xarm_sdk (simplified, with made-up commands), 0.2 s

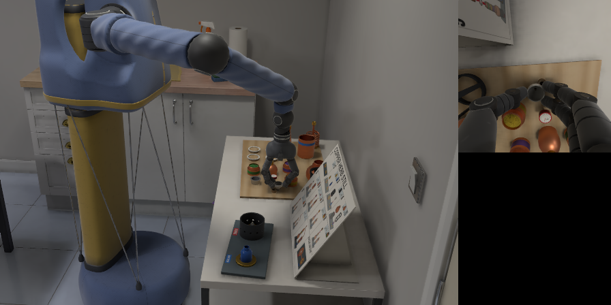R 739 -150 47, 0 0 -100, -99 -14 0, 25, tips 0 -25 177, 15 23 178, -15 23 178. Base. Camera 1086 -1845 994, -28 86 -43, 95 32 2
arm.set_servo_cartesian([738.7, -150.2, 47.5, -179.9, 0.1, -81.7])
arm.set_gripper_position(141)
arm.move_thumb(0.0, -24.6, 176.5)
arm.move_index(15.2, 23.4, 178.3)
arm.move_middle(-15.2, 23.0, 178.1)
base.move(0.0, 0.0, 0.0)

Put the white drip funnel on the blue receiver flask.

arm.set_servo_cartesian([738.9, -150.7, 52.9, -179.8, 0.1, -81.7])
arm.set_gripper_position(58)
arm.move_thumb(0.0, -15.0, 173.3)
arm.move_index(15.2, 15.0, 176.1)
arm.move_middle(-15.2, 15.9, 175.6)
base.move(0.0, 0.1, 0.0)
